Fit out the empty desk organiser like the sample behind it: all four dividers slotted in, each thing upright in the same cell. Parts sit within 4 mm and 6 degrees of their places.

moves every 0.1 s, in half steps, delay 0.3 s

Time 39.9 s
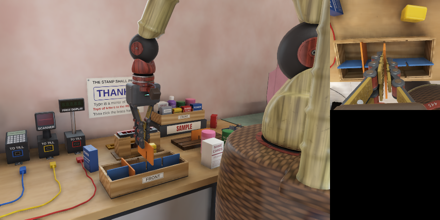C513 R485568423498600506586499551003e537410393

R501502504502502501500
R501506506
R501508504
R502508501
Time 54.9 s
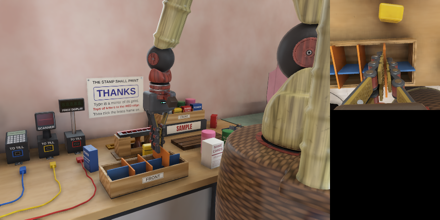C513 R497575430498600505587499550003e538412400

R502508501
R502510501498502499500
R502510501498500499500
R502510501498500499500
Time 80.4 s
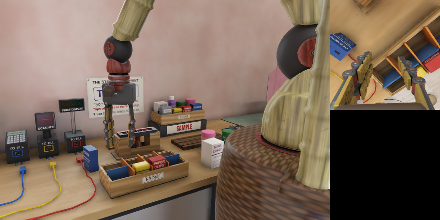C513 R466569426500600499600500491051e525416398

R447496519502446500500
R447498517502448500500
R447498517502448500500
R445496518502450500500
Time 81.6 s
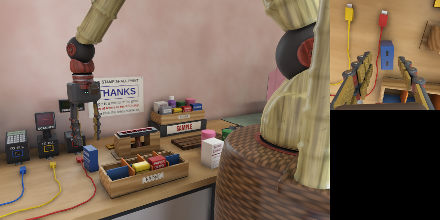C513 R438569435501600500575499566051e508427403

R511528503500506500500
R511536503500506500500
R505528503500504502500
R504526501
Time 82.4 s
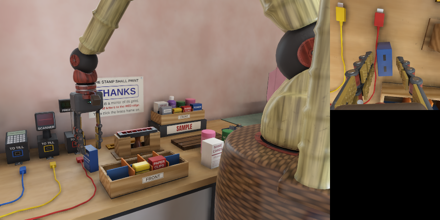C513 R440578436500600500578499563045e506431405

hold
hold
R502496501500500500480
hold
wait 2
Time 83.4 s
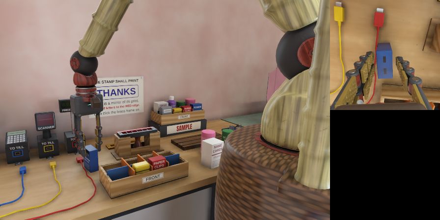C513 R439579436501600501578499563041e505432405

R502494500
R502476500500500500496
R504450499
R510418500500496500500
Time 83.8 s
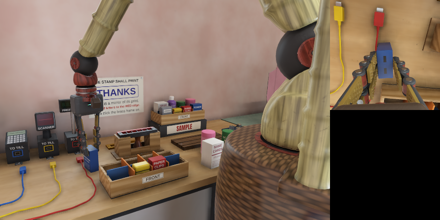C513 R440579436501600501578499563029e505432405

R520400497500488500500
R544404493500472500500
R567424490500456500500
R587452487500446498500
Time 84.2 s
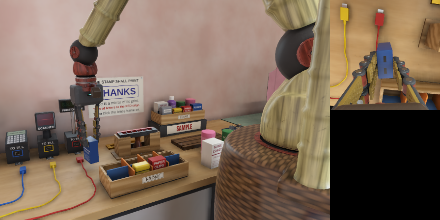C513 R440568436500600501576499564029e509427404

R596470487500444498500
R599488486500444498500
R599494484501444498500
R601498483501444498500
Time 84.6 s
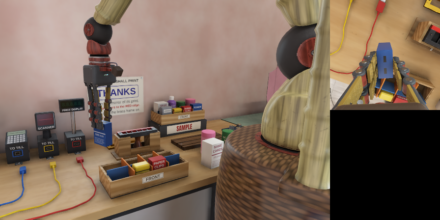C513 R454555433500600501553499585029e523415399

R601496483501444498500
R601496485500444498500
R601496483501444498500
R601498485501446498500
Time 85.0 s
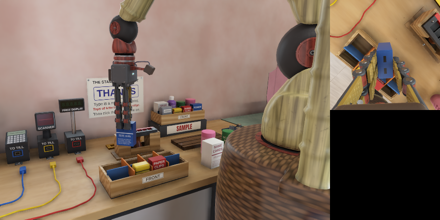C513 R473554430499600501517499599029e535409395

R601498483501446498500
R601504483500446498500
R593510485500450498500
R567524490501466498500
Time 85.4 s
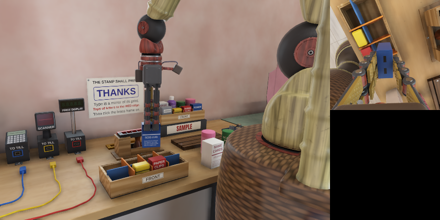C513 R493554427499600502479498598029e548404391

R536534495501482498500
R514528499
hold
hold
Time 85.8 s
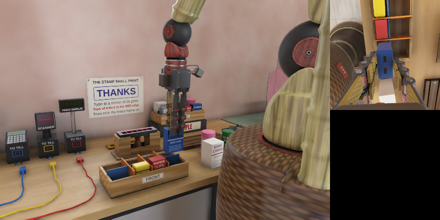C513 R510558424499600502451498587029e558402387

hold
hold
hold
R498502500
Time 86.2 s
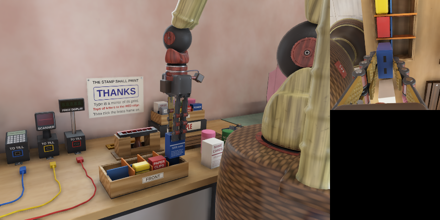C513 R510561424500600502450499586029e555403389

R498508499
R500514498
R501518498
R502530500
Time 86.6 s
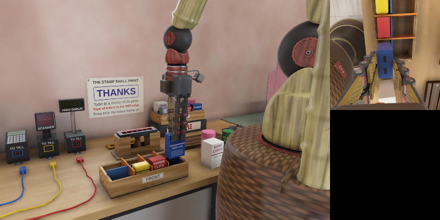C513 R510562424500600502450499586029e555403389

R502542501
R502548501
R502546500
R502534500
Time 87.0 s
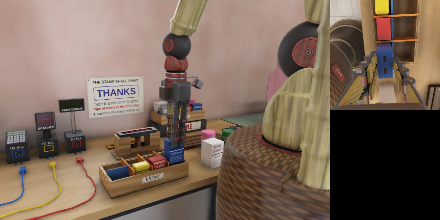C513 R509567424500600502450499586029e551406392

R504522499
R504508499
hold
hold
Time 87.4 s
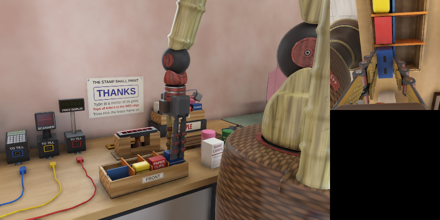C513 R509576424500600502450499587029e544411397

R502496500
hold
hold
hold
R502498501500500500524
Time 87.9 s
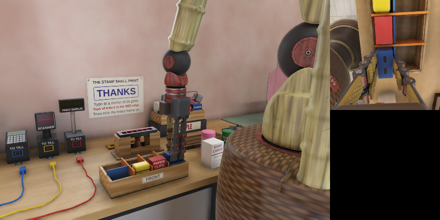C513 R509577424500600502450498587029e543412398

hold
hold
hold
hold
hold
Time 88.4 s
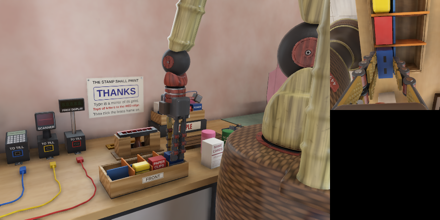C513 R509577424500600501450499586032e543412398

hold
hold
R502488500
R504464499
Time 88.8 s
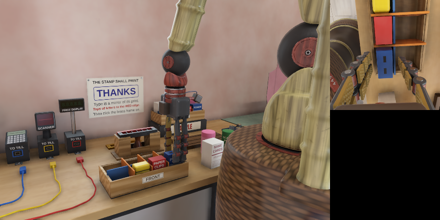C513 R509577424500600502450499587053e543412398

R518450506500504500500
R551454524500512500500
R580472542500526500500
R593486551498542500500
R591494552500552500500
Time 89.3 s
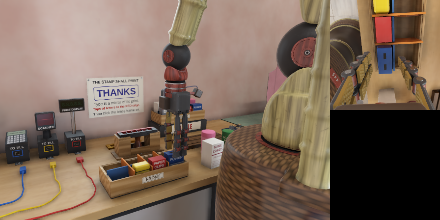C513 R510572424500600502450498587053e548408395

R590496550500556500500
R590496548502558500500
R592496549501560498500
R592498549501560498500
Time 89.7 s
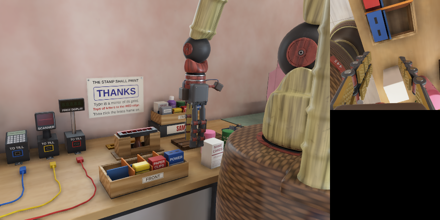C513 R526568433499600501474499596053e558406396

R592498549500558498500
R592498549500558498500
R592498549501558498500
R592500549501558498500
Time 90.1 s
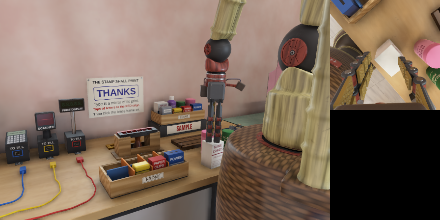C513 R544568443499600501514499599053e565405399

R590498548501558498500
R590498548500558498500
R592498549500556498500
R587500545499548496500
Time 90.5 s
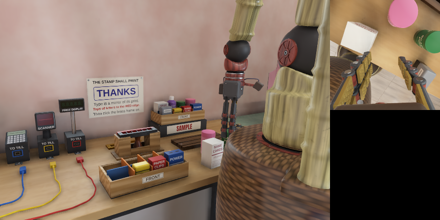C513 R562568453499600500551500586053e571406404

R573500538501532496500
R551500524501516498500
R526500512
hold
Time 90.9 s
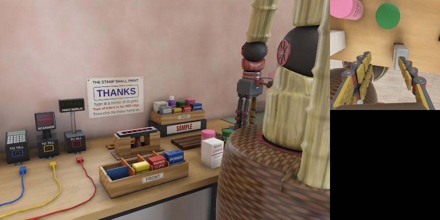C513 R580568462499600500579501561053e578408411

R500498498
hold
hold
hold
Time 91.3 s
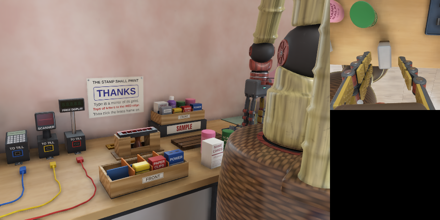C513 R586568466499600500583500556053e581409413

hold
R499496496
hold
hold
hold
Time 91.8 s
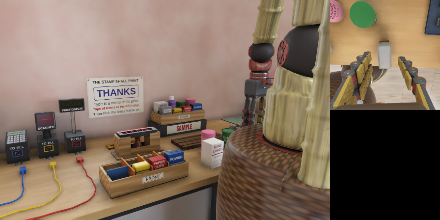C513 R586568466500600500583500556053e581409413

R501514498500500500494
R501530496
R501536496
R500530498
R500526498
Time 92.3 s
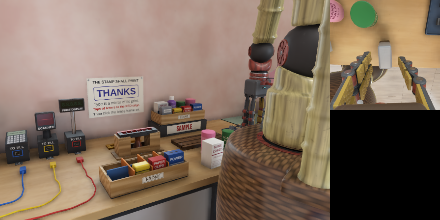C513 R586569466500600500583500556053e581409414

R501524496
R501514496
hold
hold
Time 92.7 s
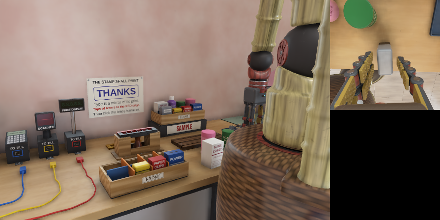C513 R586576466500600500583500556047e582413420

hold
R500496498500500500480
hold
hold
hold
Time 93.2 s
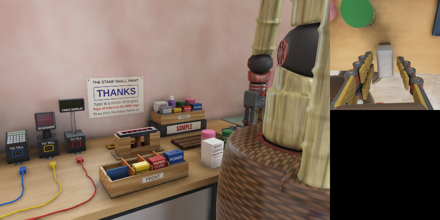C513 R586579465500600500583500556047e582414421

hold
hold
hold
hold
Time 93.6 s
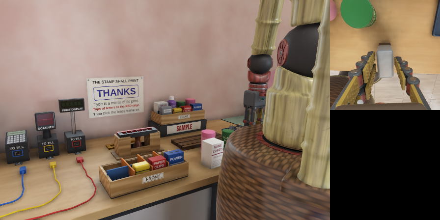C513 R586579466500600500583500556034e582414421

R501486498
R500464498
R497434497502496500500
R492406492502488500500
R477398483500480500500
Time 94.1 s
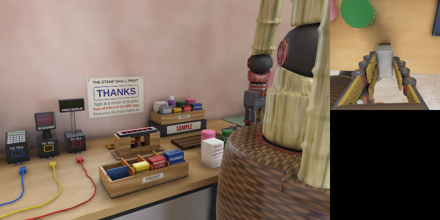C513 R586578466500600500583500556030e582414421

R454406472498470500500
R430434459498464499500
R410466450498462500500
R399490442498460500500
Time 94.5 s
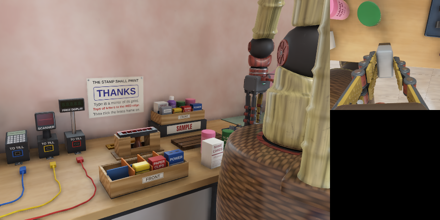C513 R584562464500600501579499561030e580405406

R395500439499460502500
R396500439500460502500
R396498439499460504500
R396498439499460504500
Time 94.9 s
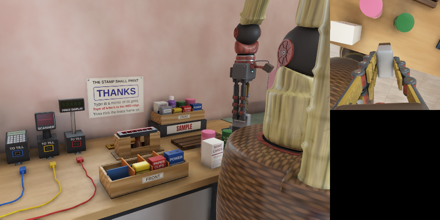C513 R568554456502600501561498579030e574401393

R395498439499460502500
R395498441499460502500
R395498441499460502500
R395498441497462503500
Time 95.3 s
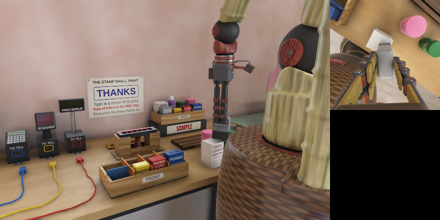C513 R547554444502600502537498593030e571400387

R396498439497462503500
R397498441497460503500
R397500441499460502500
R397500441499460502500
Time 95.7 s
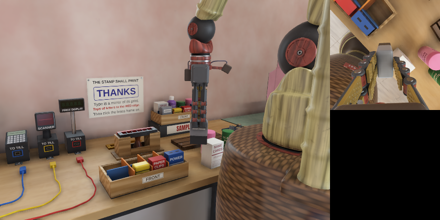C513 R527554432502600502511498599030e566400385

R396502439499460502500
R396504439497460503500
R397506441497460503500
R399510442499464502500
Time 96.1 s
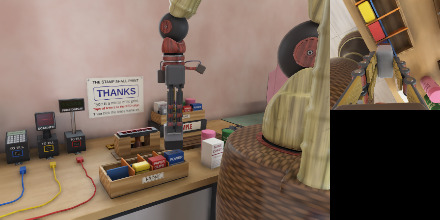C513 R506554421502600503484498599030e558401385

R404512443499470502500
R418518450499480502500
R440522465499488502500
R466520479
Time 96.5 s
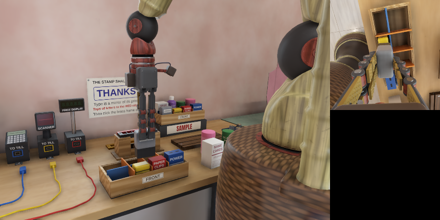C513 R485556409501600502459498591030e545404385

R487510491
hold
hold
hold
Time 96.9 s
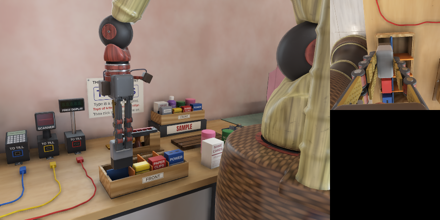C513 R472560402501600502450498587030e535408384

hold
hold
R502498501
hold
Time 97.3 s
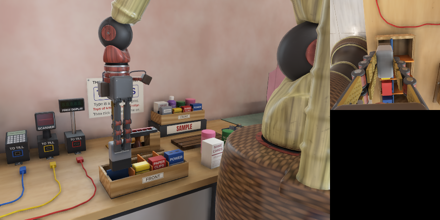C513 R471560401500600502450498587030e534408384

hold
R504496501
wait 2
R502502501
R502510501
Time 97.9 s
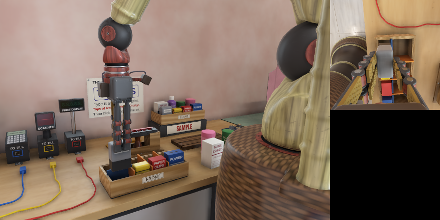C513 R471561402500600502450498586030e534408384

R502516501
R502518501
R502528501
R502542500
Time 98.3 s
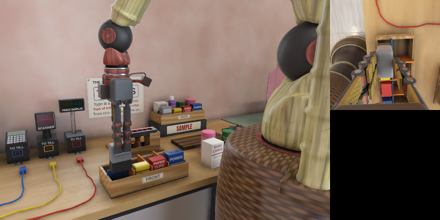C513 R471562402500600502450498586030e533409384

R502550500
R502546500
R504534499
R504522501
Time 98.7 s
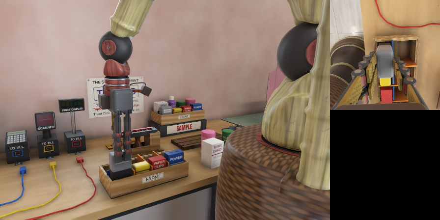C513 R471570402500600502450499587030e528412386

hold
R502500501
R502498500500502500500
hold
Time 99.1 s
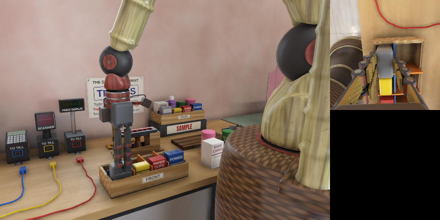C513 R471577402500600502450498586031e523417387

hold
R502498500500500500539
hold
hold
hold
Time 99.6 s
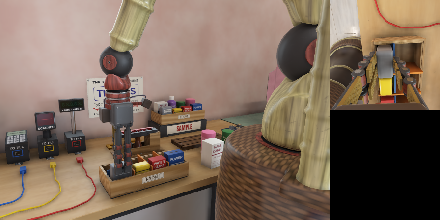C513 R471577402500600502451499587030e523417387

hold
hold
hold
hold
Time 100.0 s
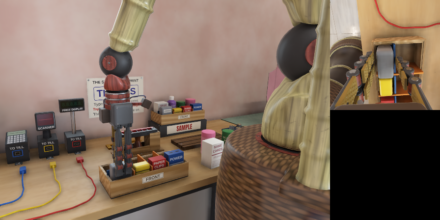C513 R471577402500600502451499587047e523417387

hold
hold
R504484501
R507462502
